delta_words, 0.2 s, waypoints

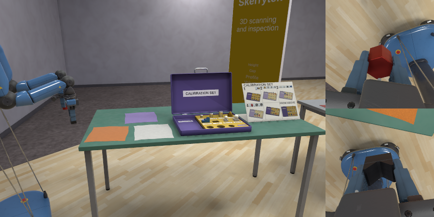R -562 457 1344, 0 100 0, 49 0 -87, 44. L -730 456 1639, 0 100 0, -1 0 -100, 36. Base. Camera 594, 0 29 96, 100 1 0

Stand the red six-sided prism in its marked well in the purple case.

R right 1 up 1 tipaway 0 close 10 L right 1 tipaway 0 close 10 B501449544
